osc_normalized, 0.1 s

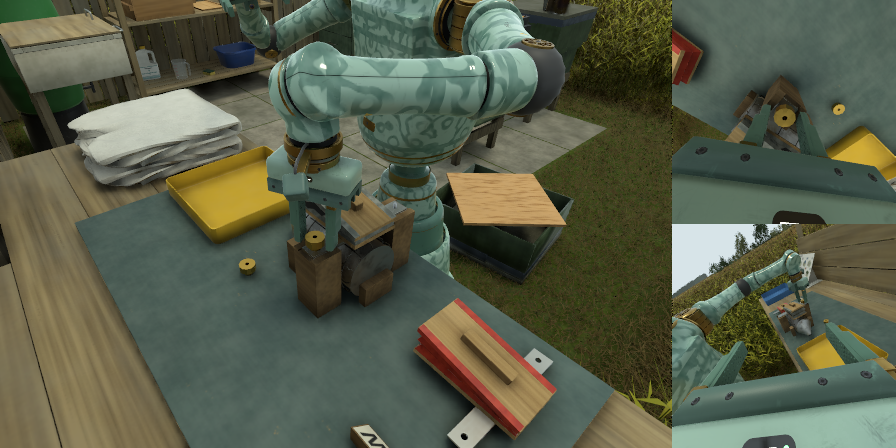R 402 -58 1236, 5 98 -21, 99 -8 -13, 110. L 512 476 1034, 1 -1 -100, 65 -76 1, 37. Base. Camera 683 891 1397, -35 -71 -61, -90 44 0

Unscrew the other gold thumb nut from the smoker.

[0.000, 0.000, 0.000, 0.000, 0.000, 0.000, -1.00, 0.003, 0.002, -0.001, 0.003, -0.002, -0.344, 0.32, 0.000, 0.000, 0.000]
